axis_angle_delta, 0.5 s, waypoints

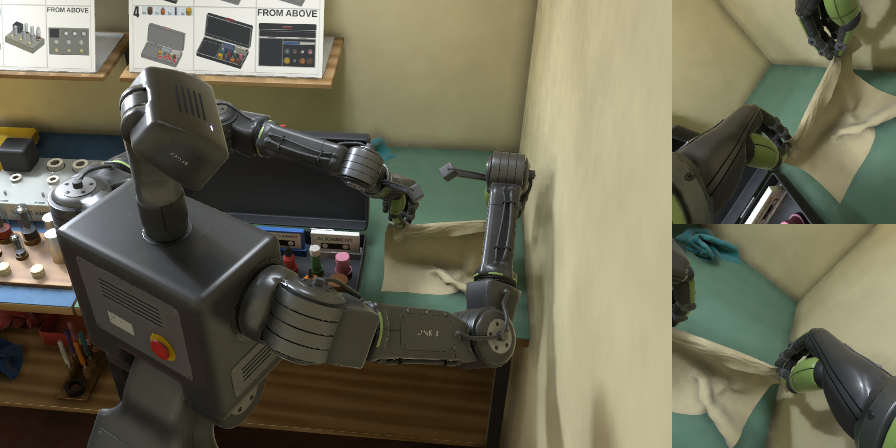R 619 -234 949, 3 1 -100, 93 37 3, 0, tips 15 45 122, 22 56 125, 5 55 124, -12 52 122, -28 54 109. L 535 -76 929, 3 0 -100, -100 2 -3, 0, tips 16 -46 121, 22 -58 125, 4 -55 123, -13 -53 122, -28 -55 110. Base. Camera -544 -718 1953, 62 46 -63, 57 -82 -4

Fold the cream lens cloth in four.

right position: 2.0 1.0 -2.4; rotation: 0.08 -0.99 0.07 0.2; thumb: 0.2 1.3 -0.6; index: -0.1 -0.9 -0.3; middle: 0.0 -0.3 -0.1; ring: 0.0 0.0 0.0; little: 0.0 0.0 0.0
left position: 1.8 0.9 -2.1; rotation: -0.76 -0.56 -0.34 0.1; thumb: 0.1 -1.1 -0.5; index: -0.1 1.0 -0.4; middle: 0.0 0.2 -0.1; ring: 0.0 0.0 0.0; little: 0.0 0.0 0.0
base: 0.0 0.0 0.0
